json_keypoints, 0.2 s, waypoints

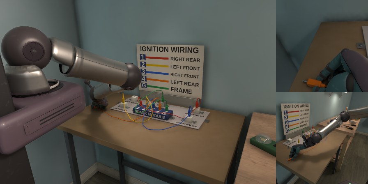R 639 288 14, 10 69 -72, 98 -18 -4, 3, tips 15 31 125, 16 56 127, 6 43 74, -10 40 66, -21 39 59. Base. Camera -294 -489 503, 84 43 -33, 44 -90 -5
{"arm": {"points": [627.4, 205.7, 99.8, 627.7, 290.5, 14.2, 650.7, 286.2, 13.2], "thumb": [15.5, 31.0, 125.1], "index": [16.5, 55.5, 126.7], "middle": [6.4, 43.4, 74.3], "ring": [-9.6, 39.9, 65.7], "little": [-20.9, 38.6, 59.2]}, "base": [0.0, 0.0, 0.000]}

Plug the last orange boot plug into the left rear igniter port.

{"arm": {"points": [627.0, 206.0, 99.0, 628.7, 290.5, 13.3, 648.4, 286.8, 12.4], "thumb": [16.5, 47.0, 119.1], "index": [18.5, 40.5, 119.7], "middle": [6.4, 43.3, 71.4], "ring": [-9.6, 39.9, 62.7], "little": [-20.9, 38.6, 56.2]}}
